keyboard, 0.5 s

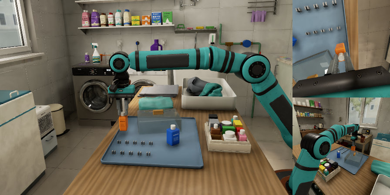R -115 358 966, 0 100 1, -100 -1 7, 19. Base. Camera 1293, -1 29 96, 100 3 0

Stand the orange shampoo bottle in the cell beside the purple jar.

> d84 r67 s1 q13 x10
